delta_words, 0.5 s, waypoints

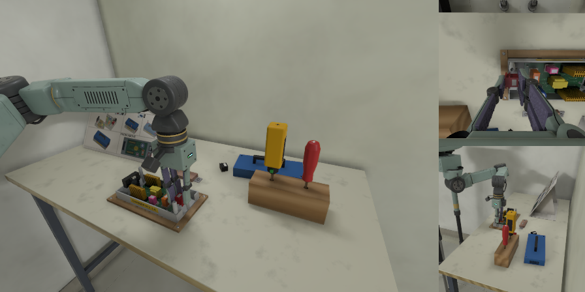R -105 318 389, 0 100 0, -89 0 45, 23. Base. Camera 1182, -1 43 90, 100 3 0

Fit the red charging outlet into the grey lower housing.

R left 1 down 22 near 1 tipaway 0 close 23 B500500500
